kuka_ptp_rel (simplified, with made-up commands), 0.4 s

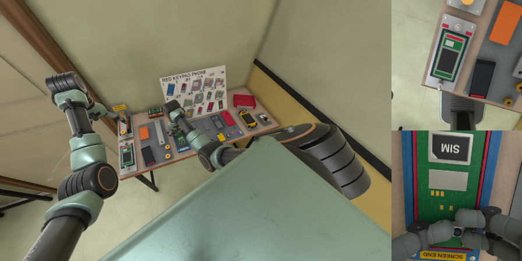R joints 27 -4 69 -3 -95 -82, 561 -208 27, 0 0 -100, 12 99 0, 3, tips 0 -11 130, 12 7 130, -12 11 131. L joints 52 -18 63 -12 -116 99, 625 89 244, 0 0 -100, 0 -100 0, 126, tips 0 75 145, 12 -74 147, -12 -74 147. Torso joints 823. Base. Head -35 55. Camera 114 -41 735, 46 -32 -82, -57 -82 0

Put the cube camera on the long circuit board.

R: PTP_REL {A1 -0.04, A2 -0.01, A3 0.08, A4 -0.02, A5 -0.03, A6 0.00}
R: GRIP(9.0)
R: SET_thumb({thumb_x 0.0, thumb_y -4.9, thumb_z 1.5})
R: SET_index({index_x 0.0, index_y 3.1, index_z 0.1})
R: SET_middle({middle_x 0.0, middle_y 4.5, middle_z 0.6})
L: PTP_REL {A1 -0.04, A2 -0.01, A3 0.10, A4 -0.02, A5 -0.05, A6 -0.02}
